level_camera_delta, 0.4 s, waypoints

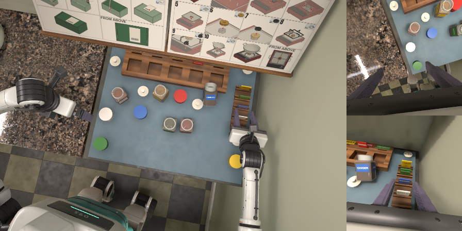R 298 1055 166, 13 70 71, 98 0 -18, 55. L -340 879 149, 0 100 0, 93 0 -36, 128. Base. Camera 1158, 1 99 15, 100 -1 0

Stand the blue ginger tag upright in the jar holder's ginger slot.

R508534534500501500499 L500500500 B500500500
